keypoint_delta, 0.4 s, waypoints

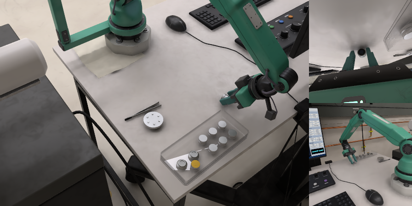R 238 763 663, -46 79 41, -67 0 -74, 34. Camera 781, 0 77 64, 100 -1 0

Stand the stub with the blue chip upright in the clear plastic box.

R501501500487498487511498514
